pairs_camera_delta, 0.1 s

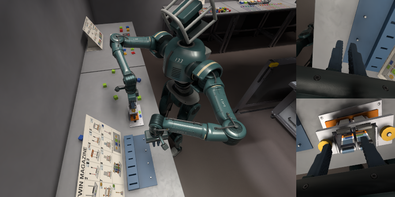R -106 34 977, 0 67 74, -19 -73 66, 54. L 43 247 784, 2 68 73, -98 15 -11, 12. Base. Camera 919, -1 -67 -74

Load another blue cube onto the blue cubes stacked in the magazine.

R: position x=+0 y=+0 z=+0 | base forward=+0 left=+0 turn_left=+0.0
